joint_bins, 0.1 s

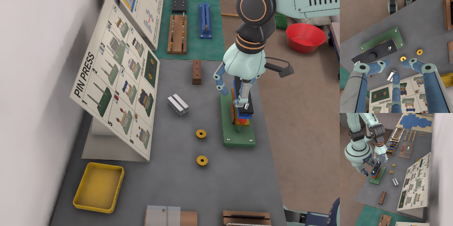R joints 14 1 106 3 62 -71, 391 -91 180, 1 0 -100, 57 82 1, 33, tips 0 -25 146, 20 12 146, -22 12 146. Torso joints 155. Base. Camera 356 408 689, 25 -58 -78, -92 -39 0

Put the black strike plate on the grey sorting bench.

138 127 122 130 136 142 65 128 128 128 128 128 128 128 128 128 128 128 128 128
